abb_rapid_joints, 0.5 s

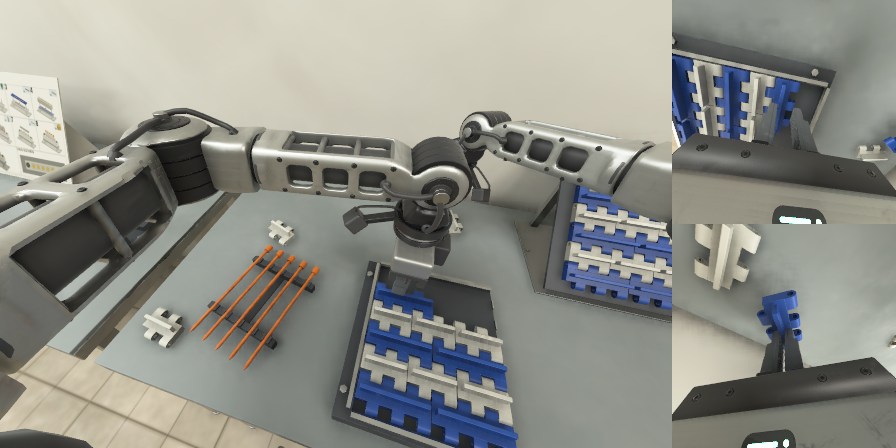R joints 86 22 -97 57 -81 58 -20, 627 -98 67, 25 32 -92, -80 61 0, 5. L joints 83 6 -90 96 -97 91 -8, 369 -52 88, 0 1 -100, 99 -13 0, 21. Torso joints 436. Base. Head 10 45. Camera 120 14 452, 70 12 -71, 17 -99 0
T_ROB_R: MoveAbsJ [85.7,21.6,-97.4,57.2,-80.8,57.6,-19.9], vmax, fine, tool0;
T_ROB_R: g_MoveTo 4.8;
T_ROB_L: MoveAbsJ [83.5,6.3,-89.5,96.0,-96.7,90.8,-7.9], vmax, fine, tool0;
T_ROB_L: g_MoveTo 20.8;
Set_torso [436.5];
Set_base [0.0,0.0,0.0];
Set_head [9.8,44.9];

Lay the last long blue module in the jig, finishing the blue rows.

T_ROB_R: MoveAbsJ [90.7,40.4,-97.6,89.7,-83.0,60.0,-16.3], vmax, fine, tool0;
T_ROB_R: g_MoveTo 0.0;
T_ROB_L: MoveAbsJ [85.3,22.8,-87.8,99.3,-94.5,91.2,-28.5], vmax, fine, tool0;
